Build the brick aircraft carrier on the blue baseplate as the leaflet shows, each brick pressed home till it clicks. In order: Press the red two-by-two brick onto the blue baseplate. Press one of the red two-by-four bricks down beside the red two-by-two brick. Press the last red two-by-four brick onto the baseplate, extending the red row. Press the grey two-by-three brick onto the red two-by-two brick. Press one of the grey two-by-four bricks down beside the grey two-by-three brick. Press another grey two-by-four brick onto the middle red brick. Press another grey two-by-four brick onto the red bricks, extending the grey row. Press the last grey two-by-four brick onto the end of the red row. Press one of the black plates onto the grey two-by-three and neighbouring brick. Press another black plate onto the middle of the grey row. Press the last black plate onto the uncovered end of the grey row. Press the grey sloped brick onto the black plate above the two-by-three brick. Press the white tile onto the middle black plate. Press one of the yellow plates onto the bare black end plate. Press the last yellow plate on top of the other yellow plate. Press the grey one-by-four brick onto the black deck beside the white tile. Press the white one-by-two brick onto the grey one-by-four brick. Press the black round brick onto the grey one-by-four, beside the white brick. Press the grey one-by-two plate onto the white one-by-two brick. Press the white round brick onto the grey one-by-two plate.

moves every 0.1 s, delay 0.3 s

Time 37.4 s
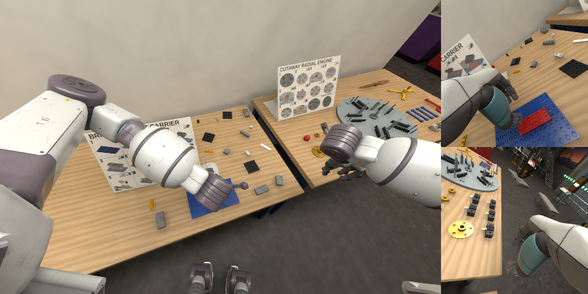C554 R617645323500600500599500489043t521526653i530589654m506590654e663569242 L491659316500600500531499405037t521471653i530414655m506413655e401567335

hold
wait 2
Le509489507
Le517477513
Le522472514
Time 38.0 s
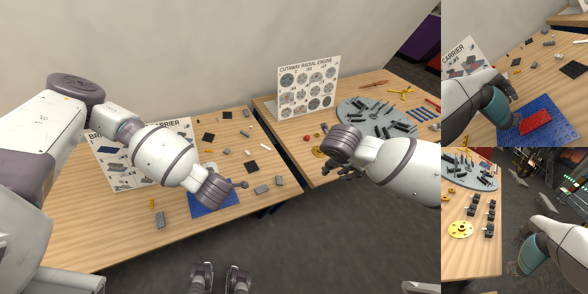C554 R617645323500600500599500489043t521526653i530589654m506590654e663569243 L491659316500600499531499405037t521471653i530414655m506413655e401567335

L501499500500500500500e523471513
Le525471512
L500500499e527471511
Le524475509
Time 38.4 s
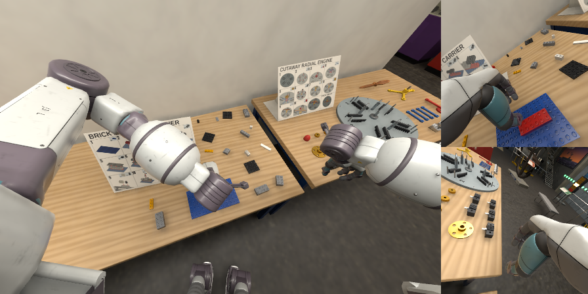C554 R617645322500600500599500489043t521526653i530589654m506590654e663569242 L491659316501600500531500405037t521471653i530414655m506413655e409556340

hold
hold
hold
hold
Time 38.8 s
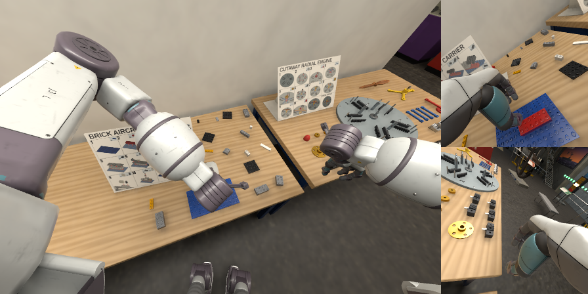C554 R617645322500600500599500489043t521526653i530589654m506590654e663569243 L491659316501600500531500405037t521471653i530414655m506413655e418547344

hold
L500492505t500502500i500498500m500498500e489499497
L500483511t500503500i500496500m500497500e476501493
L499474520e463501489
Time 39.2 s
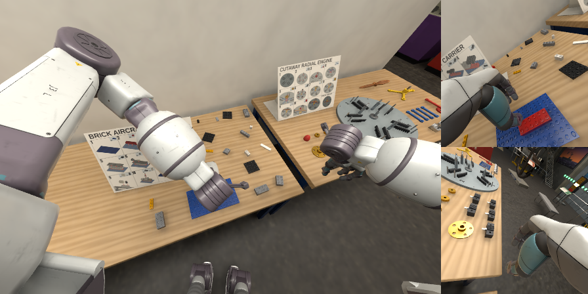C554 R617645322500600500599500489043t521526653i530589654m506590654e663569242 L491659316500600500531500405037t521471653i530414655m506413655e418547344

L498471528e465490490
L498467536e473473492
L499466541e479464493
L500466543e481465492
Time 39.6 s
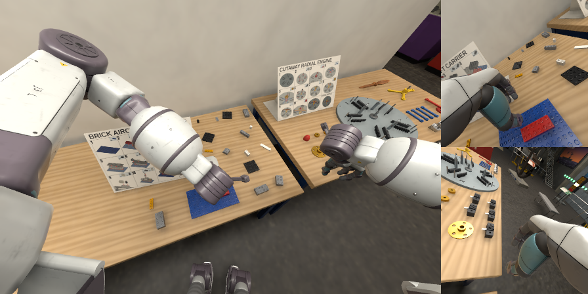C554 R617645322500600500599500489043t521526653i530589654m506590654e663569242 L490651322500600499531500405042t521473653i530411655m506411655e405545340

L499467544e482469491
L498467545e484471491
L497468545e486474491
L496469545e486477491
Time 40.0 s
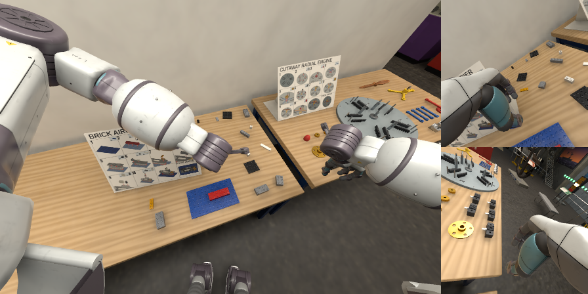C554 R616645322500600500599500489043t521526653i530589654m506590654e663569242 L490636340500600499531499405043t521473653i530410655m506410655e397530337

L494469546e486479490
L490472545500501500500e484482489
L485473546501503500500e482484487
L480476545501506500500e477488484
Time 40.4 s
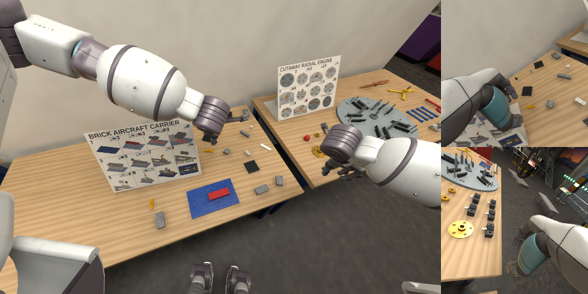C554 R617645322500600500599500489043t521526653i530589654m506590654e663569242 L489623359500600499531499405043t521473653i530410655m506410655e391520333

L474479543501508500500e474491482
L468483541500509499500e470494479
L463489538500510499500e467499477
L458491534501511499500e465502474
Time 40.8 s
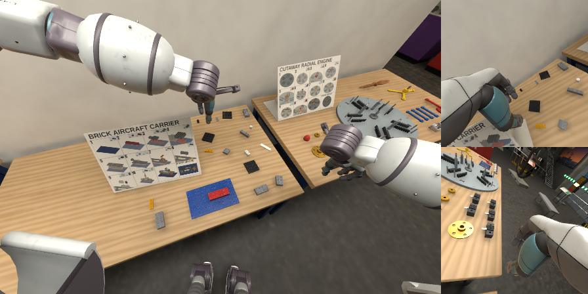C554 R617645323500600500599500489043t521526653i530589654m506590654e663569243 L482612379500600499525499403043t521473653i530410655m506410655e382514327

L454497529501512500500e466505474
L451503525501512500500e468508474
L450508523501513500500e470509474
L452514521501513499500e473514476
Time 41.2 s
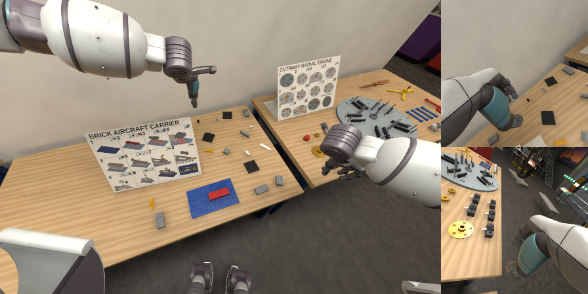C554 R617645323500600500599500489043t521526653i530589654m506590654e663569243 L466607394500600499509499400043t521473653i530410655m506410655e368514317

L455524519500513499500e476526480
L459533516500512500500e481529485
L464539515501512500500e489523491
L472546512501512500500e496519498
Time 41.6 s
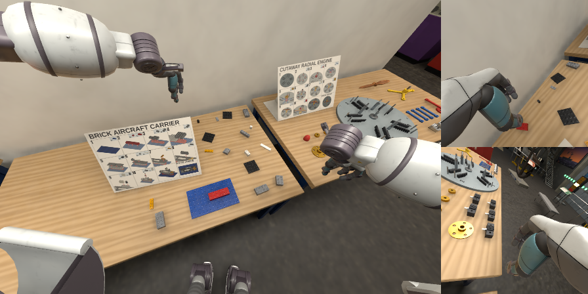C554 R617645323500600500599500489043t521526653i530589654m506590654e663569243 L445612404500600500490500400043t521473653i530410655m506410655e357521307

L478548510501512500500e499523501
L483554506500512500500e501529504
L487554505500511500500
L491554504500509500500
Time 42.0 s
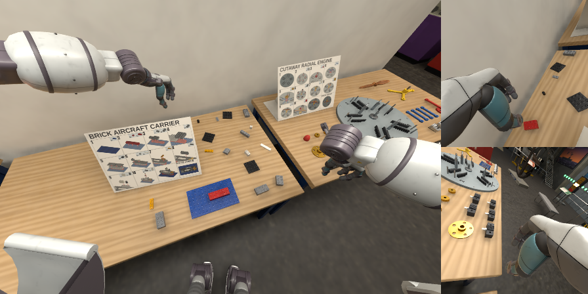C554 R617645323500600500599500489043t521526653i530589654m506590654e663569243 L431629410500600500472500404043t521473653i530410655m506410655e354530305

L494551503501508500500
L496546501501506500500
L498540500500504500500e508524506
L499531500
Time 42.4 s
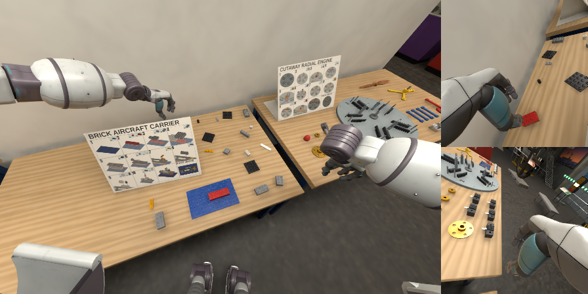C554 R617645322500600500599500489043t521526653i530589654m506590654e663569242 L426651412500600499457500410043t521473653i530410655m506410655e358541309

L499524500500501499500
L501513500
hold
L500500500
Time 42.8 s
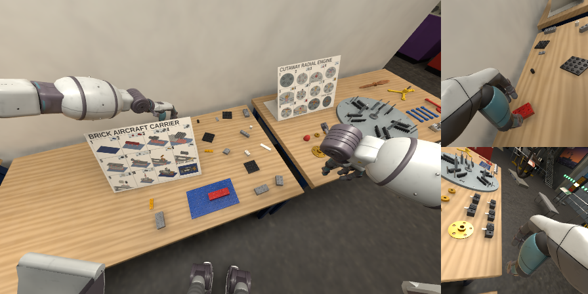C554 R617645322500600500599500489043t521526653i530589654m506590654e663569242 L425667413500600499453499412043t521473653i530410655m506410655e361549312

hold
hold
Le504491505
L501500500e509482510
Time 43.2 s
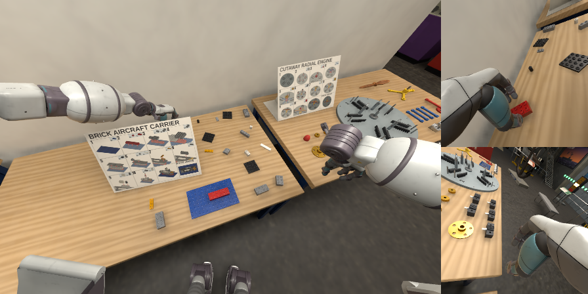C554 R617645322500600500599500489043t521526653i530589654m506590654e663569242 L425669413501600500452500412043t521473653i530410655m506410655e361550312

Le512478513
Le513478514
Le514479514
Le515479513
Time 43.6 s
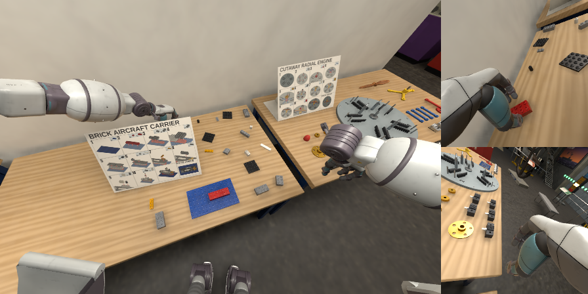C554 R617645323500600500599500489043t521526653i530589654m506590654e663569243 L425670413501600500452500412043t521473653i530410655m506410655e364544315

Le516480513
Le514484511
Le510490507
Le504495503
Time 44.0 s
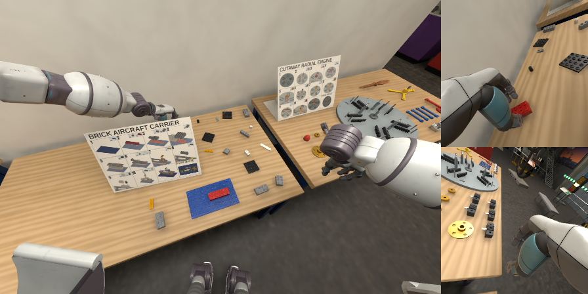C554 R617645323500600500599500489043t521526653i530589654m506590654e663569243 L425669413501600500452500412043t521473653i530410655m506410655e370535321

Le502498501
Le500501500
Le500499500
Le501500501
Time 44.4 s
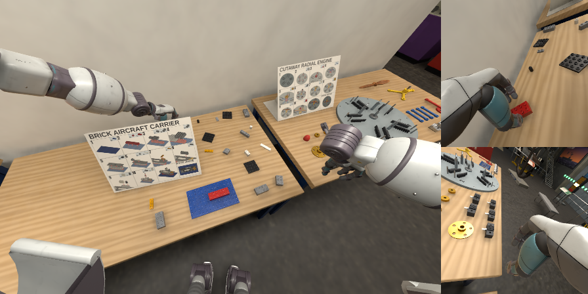C554 R617645322500600500599500489043t521526653i530589654m506590654e663569242 L425669413501600500452500412043t521473653i530410655m506410655e373533323

Le500500500
Le500499500
L500504499
L501508499500501500500
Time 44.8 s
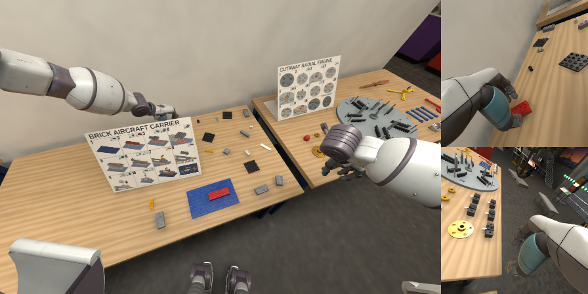C554 R617645322500600500599500489043t521526653i530589654m506590654e663569242 L425669413501600500452500412043t521473653i530410655m506410655e373533323

R500500500 L501511499e493518495
L501513500e491522493
L497514499501500501500t500497500i500503500m500503500e494519495
L499508501t500495500i500505500m500505500e497512497
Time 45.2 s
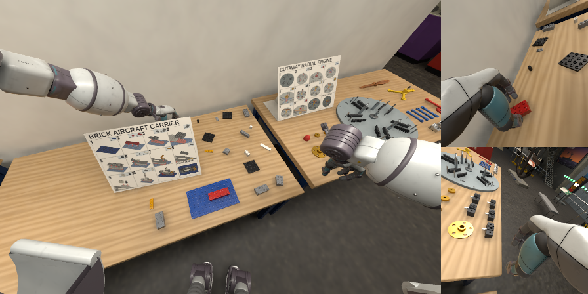C554 R617645322500600500599500489043t521526653i530589654m506590654e663569242 L426671412501600500451500413043t521473653i530410655m506410655e372536322

L500505500500500500500t500495500m500505500e496509496
L500503500t500496500i500505500m500505500e496508496
Lt500496500i500505500m500505500e495506496
Li500505500m500505500
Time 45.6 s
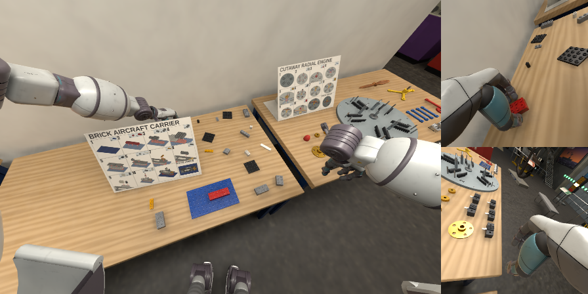C554 R617645323500600500599500489043t521526653i530589654m506590654e663569242 L426676413500600500451500413036t521470653i530414655m506414655e371542321

Lt500501500i500505500m500505500
Lt500492498i500505498m500503498
Lt502480494i499511496m500505497
Lt503469490i499516494m501507496
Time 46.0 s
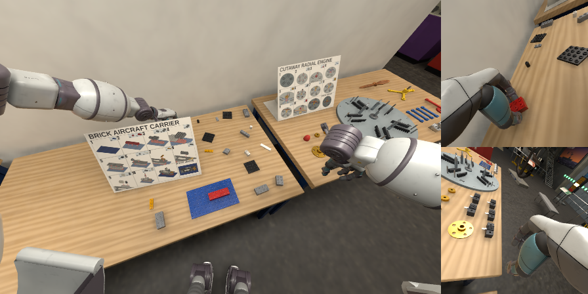C554 R617645322500600500599500489043t521526653i530589654m506590654e663569242 L425676412500600500451500413029t522468653i530418655m506419655e369543320

Lt503471491
L500494500i500517494m501509497e493503494
L500482500i500517495e484503486
L500470499e478502480
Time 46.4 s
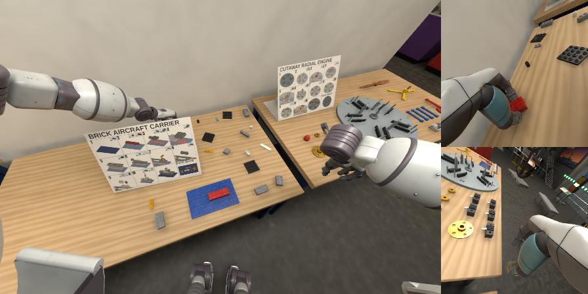C554 R617645322500600500599500489043t521526653i530589654m506590654e663569242 L425676412500600500451500413026t522466652i529419654m506419654e369543320

L500460498e476500477
L500454497e478493479
L501449497e482483482
L503446497e485478484
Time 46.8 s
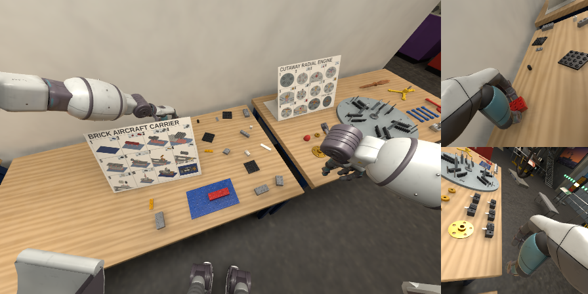C554 R617645322500600500599500489043t521526653i530589654m506590654e663569242 L426667412500600500451500413026t522465653i530419654m506419654e361544312

L504444496e487476485
L504446493e487478484
L504445492e487480483
L505445490e488481483
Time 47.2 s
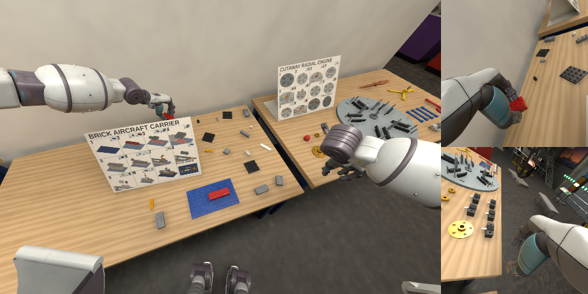C554 R617645322500600500599500489043t521526653i530589654m506590654e663569242 L426645411500600501451501413026t522465653i530419654m506419654e354536305

L507447487e489484484
L509449483e489485483
L511452477e489486482
L515456471500499500500e489487481
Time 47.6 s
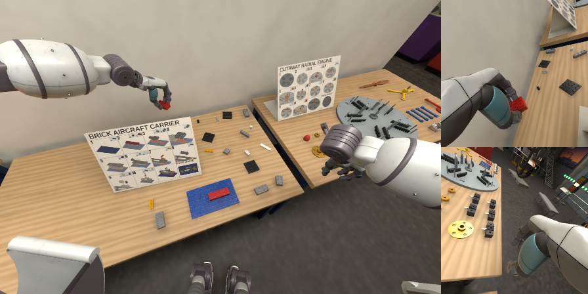C554 R617645322500600500599500489043t521526653i530589654m506590654e663569242 L428622407500600501451501413026t522465653i530419654m506419654e349528298

L518465463499498500500
L521479457499497500500
L523491454500495499500
L524501451499493499500
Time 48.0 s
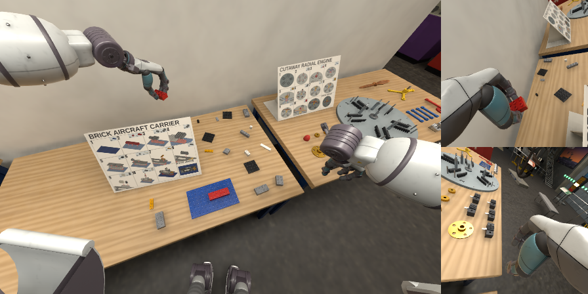C554 R617645323500600500599500489043t521526653i530589654m506590654e663569242 L433602396500600501452501412026t522465653i530419654m506419654e343524289

L525506451499492500500e496501493
L525507452500491500500e500500498
L525508454500491500500e501501502
L525509458499491500500e506501510
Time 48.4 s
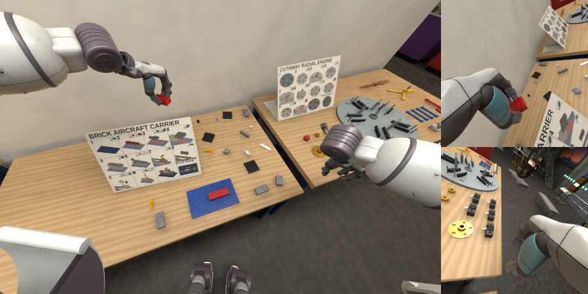C554 R617645322500600500599500489043t521526653i530589654m506590654e663569242 L443599376500600501460501408026t522465653i530419654m506419654e340525283

L526509464499490500500e510499518
L527508471500490500500e517496526
L528511477500489500500e522496534
L528512483499489500500e527497539
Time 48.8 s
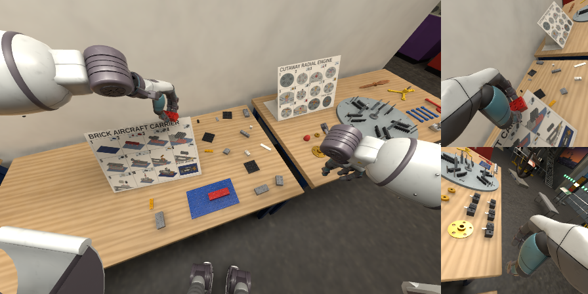C554 R617645322500600500599500489043t521526653i530589654m506590654e663569242 L453602357500600501473501404026t522465653i530419654m506419654e342525287

L529513489499489500500e531498542
L528517491500489500500e536502543
L526525490500489500500e537508542
L522534486500489500500e538517540
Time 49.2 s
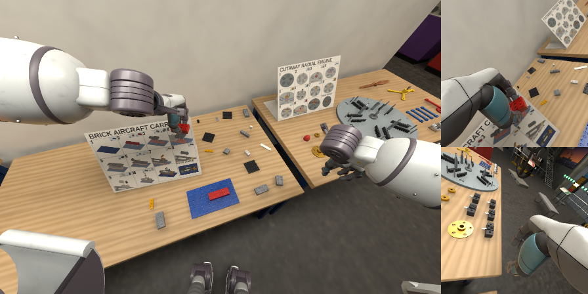C554 R617645322500600500599500489043t521526653i530589654m506590654e663569242 L465606347500600501489501401026t522465653i530419654m506419654e353524302

L518540482500489501500e538524537
L513540480500491501500e532528528
L508534482501493500500e523526519
L504529483501495500500e517523513
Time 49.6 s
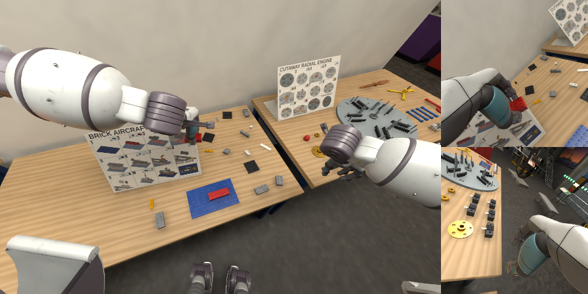C554 R616645322500600500599500489043t521526653i530589654m506590654e663569242 L475618342500600501506501400026t522465653i530419654m506419654e368530319

L502527483500496500500e515522510
L502525483500496500500e514522508
L501527481500495500500e514525508
L501528479500495500500e514526507
